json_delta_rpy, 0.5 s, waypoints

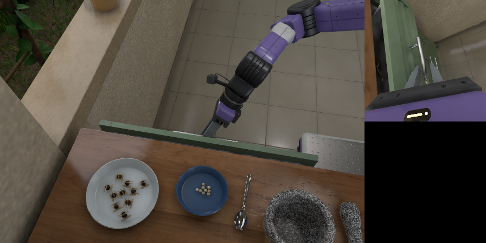R 840 228 33, 41 39 -82, 0 -90 -43, 30. Camera 772 693 837, 15 -53 -84, -98 -21 -5

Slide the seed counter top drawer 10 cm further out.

{"arm": {"position": {"x": 0.1, "y": -0.4, "z": 0.2}, "grip": 0.00}}
